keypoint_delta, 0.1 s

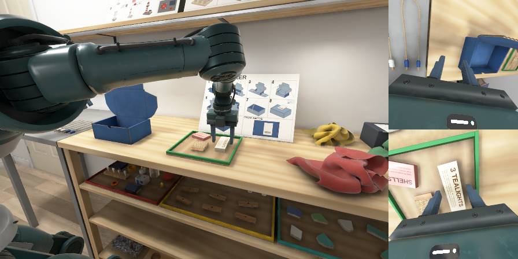R 104 288 679, 4 99 13, 94 0 -35, 60. L -545 182 922, 40 91 1, 85 -37 -38, 40. Base. Camera 321, -1 34 94, 100 3 0

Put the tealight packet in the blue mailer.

R500514501500500500500500501 L500500500 B500500500
